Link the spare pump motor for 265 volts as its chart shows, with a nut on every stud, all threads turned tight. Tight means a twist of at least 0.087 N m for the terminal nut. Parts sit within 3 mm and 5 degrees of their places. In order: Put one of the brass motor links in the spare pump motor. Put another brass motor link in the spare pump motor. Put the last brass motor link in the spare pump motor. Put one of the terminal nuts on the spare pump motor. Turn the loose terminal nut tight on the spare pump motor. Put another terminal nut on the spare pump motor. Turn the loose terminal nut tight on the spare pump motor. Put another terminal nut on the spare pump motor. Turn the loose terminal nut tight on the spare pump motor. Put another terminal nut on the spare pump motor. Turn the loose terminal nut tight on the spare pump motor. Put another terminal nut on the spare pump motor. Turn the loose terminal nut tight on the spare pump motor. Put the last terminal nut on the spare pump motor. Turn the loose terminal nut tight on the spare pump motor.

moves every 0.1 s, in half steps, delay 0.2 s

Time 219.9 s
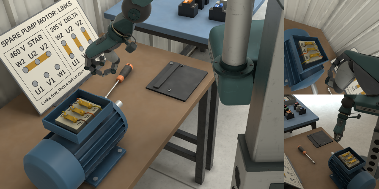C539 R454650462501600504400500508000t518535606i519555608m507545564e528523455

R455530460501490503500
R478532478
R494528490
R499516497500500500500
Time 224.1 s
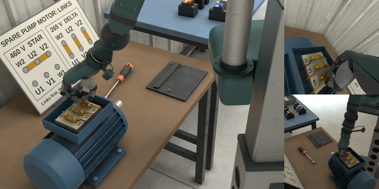C539 R439662448496600496400496509001t518535606i519558608m507544574e515535450

Rt500499499i500498499m500500499
Rt500501498i500497498m500500497
R502500501t500503498
Rt500504499i501495498m500500497
Rt500505499i501494497m500500497
Ri501493497m500500497
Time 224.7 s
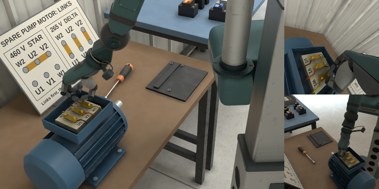C539 R439662448496600496400496509000t518535605i519556608m507544572e515535450

Rt500506498m500500497
Rm500500497
Rm500500497
Rm500500497
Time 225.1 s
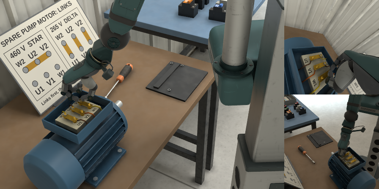C539 R439662448496600496400496509000t518535606i518556608m507544568e516535450

hold
Ri502492496m500500497
hold
hold
hold
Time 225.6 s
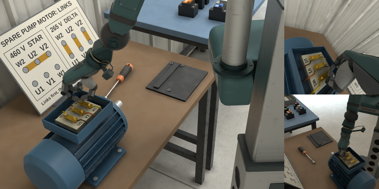C539 R439662448496600496400496509000t518536606i519556608m507544565e516535450

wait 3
Rt500503498i500497498m500500501
Rt500498500i500504500m500500502
Rt499497500i501505500m500500503
Rt497498500i504504500m500500503
Rt493499500i506500500m500500503
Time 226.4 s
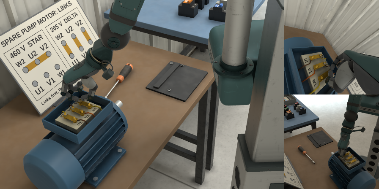C539 R439662448496600496400496509000t518535605i520557608m507544564e516535450

Rt492501500i507497500
Rt494502500i505496500m500500502
Rt499504499i500495499
Rt504508499i496492498
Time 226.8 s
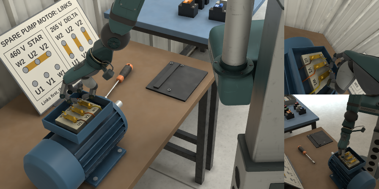C539 R439662448496600496400496509002t511534606i527558608m507544568e515535450

Rt506509498i494491497m500500501
Rt506507498
Rt506506497
Rt506506497
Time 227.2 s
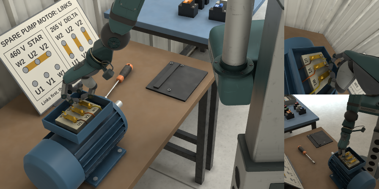C539 R439662448496600496401496509000t512537606i525555609m507544569e516535450

Rt506507496i497493495m500500501
Rt506507496
Rt506507496
Rt506508496
Rt506508496i499493496
